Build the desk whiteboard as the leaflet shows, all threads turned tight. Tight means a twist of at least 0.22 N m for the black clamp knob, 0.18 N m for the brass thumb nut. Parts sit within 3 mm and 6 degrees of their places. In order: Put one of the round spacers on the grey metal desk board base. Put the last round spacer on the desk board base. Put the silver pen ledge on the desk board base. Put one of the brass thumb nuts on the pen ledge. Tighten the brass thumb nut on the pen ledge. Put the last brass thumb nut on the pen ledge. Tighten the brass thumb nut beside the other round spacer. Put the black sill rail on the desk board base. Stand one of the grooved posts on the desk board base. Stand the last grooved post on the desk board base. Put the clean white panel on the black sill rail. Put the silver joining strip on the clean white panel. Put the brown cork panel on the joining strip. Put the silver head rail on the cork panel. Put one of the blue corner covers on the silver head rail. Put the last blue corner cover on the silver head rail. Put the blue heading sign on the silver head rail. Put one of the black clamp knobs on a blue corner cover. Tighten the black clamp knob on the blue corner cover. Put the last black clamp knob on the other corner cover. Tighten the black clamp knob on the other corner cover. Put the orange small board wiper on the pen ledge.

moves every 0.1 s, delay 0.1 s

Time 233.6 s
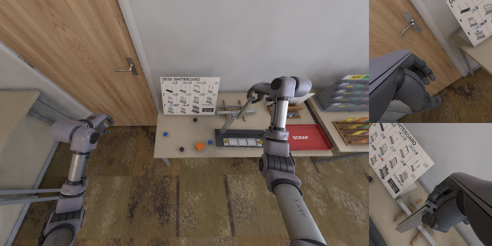C563 R597640357501600501462500592016t515532624i522563625m505563625r488543556l472540551e587622264 L401651318500600501500501400034t515478624i523429626m505429626r489460566l473462559e396638220 E500563

R525455487499507500500
R527456487499507500500
R529457486500507501500
R530460485500507501500
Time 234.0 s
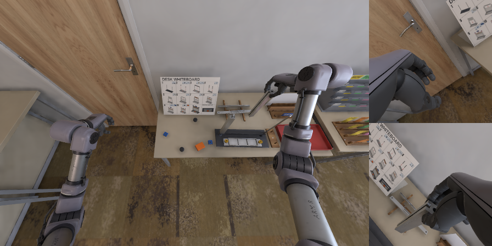C563 R609620351501600500472500596016t515532624i522563625m505563625r488543556l472540551e597615264 L400651318500600501500501400034t515478624i523429626m505429626r489460566l473462559e396638220 E500563

R533461483500508500500
R535463483500509500500
R537466482500509500500
R539468481500509500500
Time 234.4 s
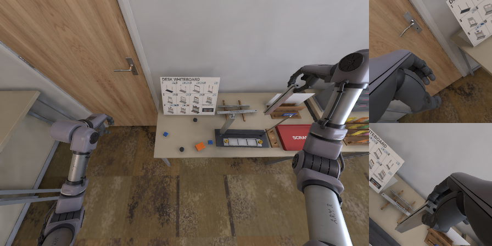C563 R623603344500600500484500599016t515532624i522563625m505563625r488543556l472540551e608606262 L401651318500600501500501400034t515478624i523429626m505429626r489460566l473462559e396638220 E500563

R538471481500509500500
R532475484500508500500
R525481487500507500500
R515494492500504500500
